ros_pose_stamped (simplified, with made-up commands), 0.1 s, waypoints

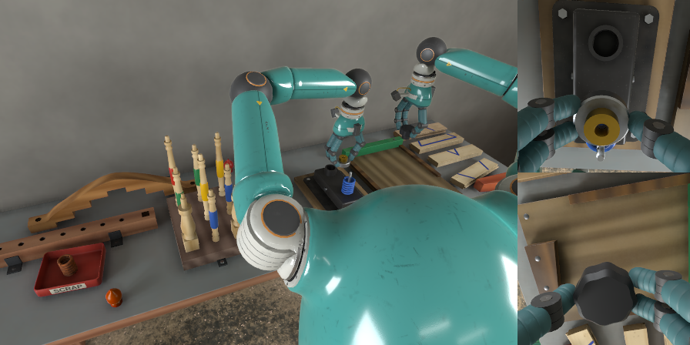R 551 -263 206, 0 0 -100, 99 12 0, 37, tips 0 -28 145, 12 26 146, -12 27 146. L 498 -50 154, 1 -1 -100, 23 -97 1, 35, tips 0 26 145, 12 -25 146, -12 -27 147. Base. Camera -301 308 742, 79 -10 -61, -13 -99 0
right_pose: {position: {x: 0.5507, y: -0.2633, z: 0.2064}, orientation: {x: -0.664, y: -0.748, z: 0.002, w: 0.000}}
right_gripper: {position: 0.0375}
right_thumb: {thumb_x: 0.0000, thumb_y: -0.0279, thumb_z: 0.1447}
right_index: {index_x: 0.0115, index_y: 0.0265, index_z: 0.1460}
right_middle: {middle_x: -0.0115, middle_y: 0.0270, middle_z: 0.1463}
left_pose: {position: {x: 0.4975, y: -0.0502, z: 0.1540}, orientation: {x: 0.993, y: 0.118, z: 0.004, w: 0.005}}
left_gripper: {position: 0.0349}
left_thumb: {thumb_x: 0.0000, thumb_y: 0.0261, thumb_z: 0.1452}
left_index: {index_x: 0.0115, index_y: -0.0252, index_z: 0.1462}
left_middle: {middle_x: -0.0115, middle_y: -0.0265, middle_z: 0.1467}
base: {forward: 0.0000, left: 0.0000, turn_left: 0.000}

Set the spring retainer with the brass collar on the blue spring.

right_pose: {position: {x: 0.5511, y: -0.2636, z: 0.2065}, orientation: {x: -0.662, y: -0.750, z: 0.004, w: -0.001}}
right_gripper: {position: 0.0229}
right_thumb: {thumb_x: 0.0000, thumb_y: -0.0028, thumb_z: 0.1357}
right_index: {index_x: 0.0115, index_y: 0.0060, index_z: 0.1395}
right_middle: {middle_x: -0.0115, middle_y: 0.0050, middle_z: 0.1393}
left_pose: {position: {x: 0.4764, y: -0.0576, z: 0.1740}, orientation: {x: 0.993, y: 0.117, z: 0.004, w: 0.003}}
left_gripper: {position: 0.0204}
left_thumb: {thumb_x: 0.0000, thumb_y: 0.0090, thumb_z: 0.1399}
left_index: {index_x: 0.0115, index_y: -0.0126, index_z: 0.1424}
left_middle: {middle_x: -0.0115, middle_y: -0.0118, middle_z: 0.1427}
base: {forward: -0.0005, left: -0.0003, turn_left: 0.000}
